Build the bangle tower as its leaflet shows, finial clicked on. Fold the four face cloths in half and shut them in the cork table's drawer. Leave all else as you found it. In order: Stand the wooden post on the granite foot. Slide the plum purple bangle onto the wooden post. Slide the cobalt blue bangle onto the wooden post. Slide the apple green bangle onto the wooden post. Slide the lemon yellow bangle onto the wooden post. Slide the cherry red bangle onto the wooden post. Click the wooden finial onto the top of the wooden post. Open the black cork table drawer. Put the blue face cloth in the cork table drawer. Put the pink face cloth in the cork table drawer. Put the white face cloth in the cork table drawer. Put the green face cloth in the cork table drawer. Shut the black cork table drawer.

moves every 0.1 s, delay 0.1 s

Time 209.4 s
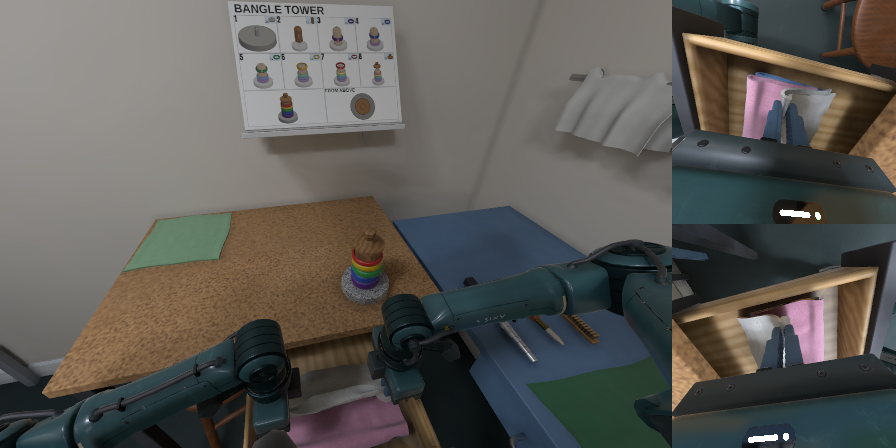C535 R526638305500600499521500402005e598562307 L476638294500600500479500598008e407596265 E488535

R502511490 L502511490e502509490
R502511490 L502511490e502507491
R503511490 L502511490e502507491
R502509491 L502509491e502506492
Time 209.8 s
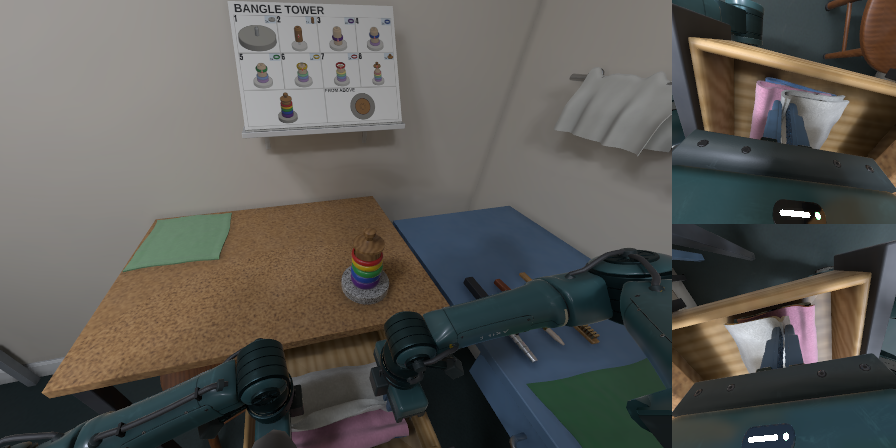C535 R527643301500600500521500402005e598565306 L477643290500600500479500598008e407600261 E488535

R502507493 L502508493e502505493
R501506495 L501506495
R501504497 L501504496
R500502498 L500502498
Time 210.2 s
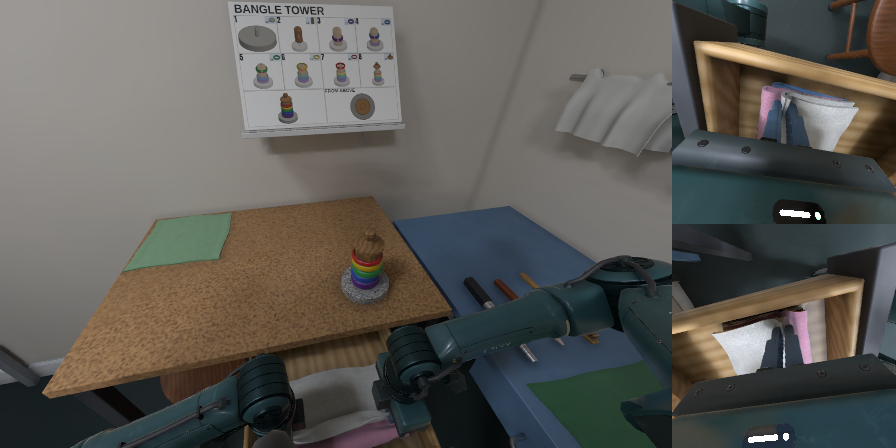C535 R527646298500600500521500402005e598567305 L477646287501600500479500598008e408601259 E488535

hold
hold
hold
R500499500500500500527 L500499500500500501524
R500498500
